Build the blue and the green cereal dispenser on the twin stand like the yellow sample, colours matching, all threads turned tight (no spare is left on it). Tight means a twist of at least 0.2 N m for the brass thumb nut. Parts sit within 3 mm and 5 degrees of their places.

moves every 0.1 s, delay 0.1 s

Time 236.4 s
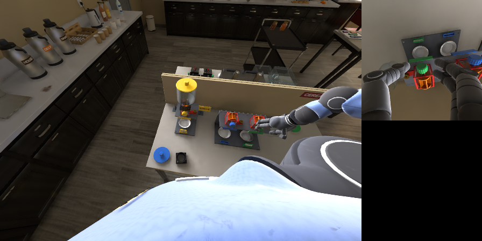C555 R628666347501597525407491536058t500459676i515540678m485539678e690538248 E485556

R484474548496500499500e500520555
R483476549496500499500
R481480550495500499500
R478484550495500500500
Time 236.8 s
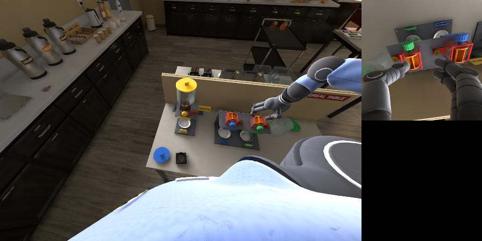C555 R622655367501598520407493536058t500459676i515540678m485539678e690545269 E485556

R475488550496500500500
R473491548496500499500
R471496545496500499500
R469501543497500499500e478517560
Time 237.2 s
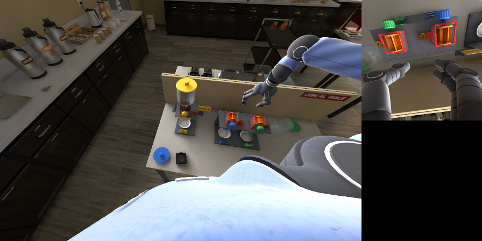C555 R612651388500599513407495537058t500459676i515540678m485539678e685553296 E485556

R467506538497500499500e476510556
R465509534498500499500e475503552
R463514531498499499500e472501551
R460518530498499500500e470498550
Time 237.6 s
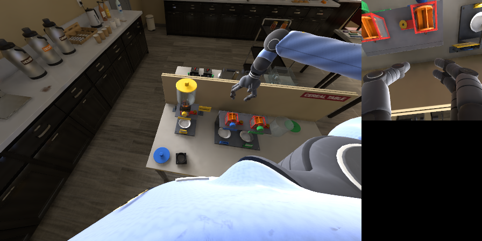C555 R598655404501600508407498537058t500459676i515540678m485539678e675558321 E485556

R459522527499500500500e469493547
R460525525e469492543
R461528521e470498538
R460531518
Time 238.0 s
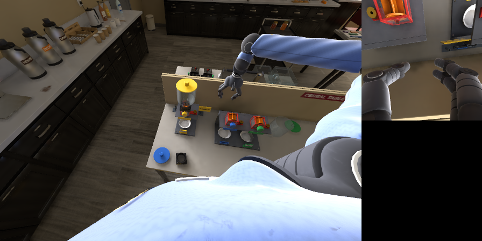C555 R582666416501600505407499536058t500459676i515540678m485539678e662555341 E485556

R461532515
R462534513
R462536513
R462538512
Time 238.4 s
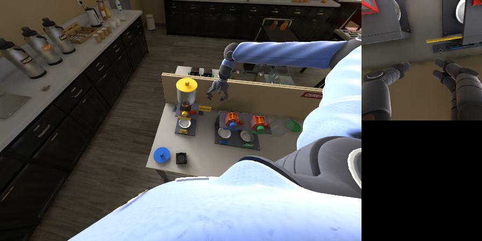C555 R566680423501600505407499536058t500459676i515540678m485539678e648559356 E485556

R465538510e469521523
R467536508e471518520
R470529506
R473521504500500501500
